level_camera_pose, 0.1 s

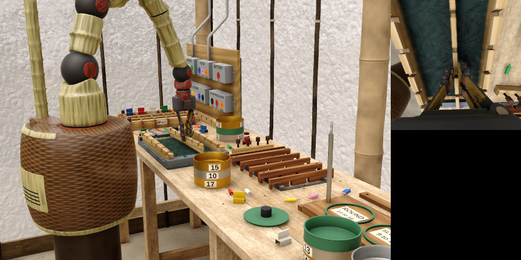R -57 536 1994, 2 100 -5, 93 0 38, 9. Base. Camera 605, -1 25 97, 100 3 0
R486634749502600495593500538009 B500500500

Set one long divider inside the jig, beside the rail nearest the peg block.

R486634749502600496593500538000
